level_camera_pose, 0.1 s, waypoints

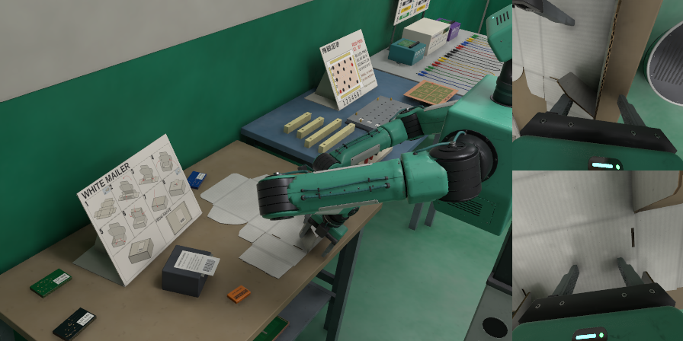R 300 1136 1588, -7 100 5, 57 0 82, 75. L 284 1112 1405, -29 94 19, 77 35 -54, 80. Base. Camera 1152, 5 52 85, 100 -9 0
R575784647493600505557500582075 L571778601471594519577535446080 B500500500

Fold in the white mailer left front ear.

R575785647493600505557500582075 L574778605472594520577534446013 B500499500
